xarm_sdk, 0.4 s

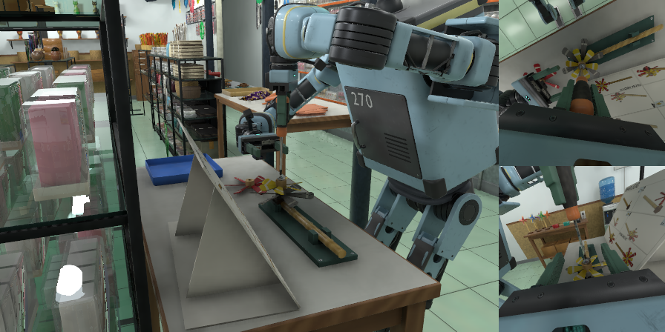R 379 -61 151, 2 100 0, 100 -2 0, 70. L 373 3 248, 2 1 -100, 61 79 2, 29. Base. Camera 800 932 432, -32 -90 -29, -94 34 -2
right.set_servo_cartesian([379.5, -60.6, 150.5, 60.8, -89.7, -152.1])
right.set_gripper_position(540)
left.set_servo_cartesian([373.1, 3.4, 247.9, 179.0, 0.6, 142.6])
left.set_gripper_position(223)
base.move(0.0, 0.0, 0.0)

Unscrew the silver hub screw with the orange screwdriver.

right.set_servo_cartesian([379.1, -60.4, 150.7, 84.4, -89.7, -175.7])
left.set_servo_cartesian([373.6, 4.2, 249.3, 178.9, 0.6, 129.6])
left.set_gripper_position(0)
base.move(-0.2, -0.1, 0.0)
